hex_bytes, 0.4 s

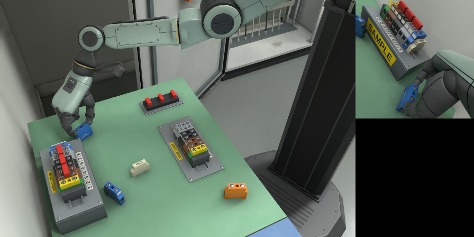R -286 738 684, 0 100 0, -61 0 -79, 21, tips 20 28 148, 20 85 149, 8 52 86, -13 48 76. Base. Camera 794, 0 72 70, 100 0 0

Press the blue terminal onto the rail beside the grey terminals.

83C7CD6A180080281EF198028148007FA7ED8008018027B27FB80F7C8800800800
